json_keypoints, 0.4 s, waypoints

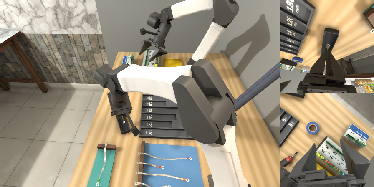R 339 -337 923, 43 28 -86, 73 -67 15, 75. L 408 26 849, 15 -32 -94, 91 42 1, 5. Camera 288 394 1367, 8 -71 -70, -100 -9 -3
{"right": {"points": [287.9, -370.1, 1026.6, 304.4, -305.0, 916.4, 373.8, -368.3, 930.3]}, "left": {"points": [389.6, 64.4, 961.4, 419.5, 31.5, 849.2, 396.7, 21.1, 849.0]}}

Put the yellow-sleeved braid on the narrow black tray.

{"left": {"points": [391.0, 68.1, 930.9, 415.1, 37.1, 817.1, 396.9, 28.9, 817.2]}}
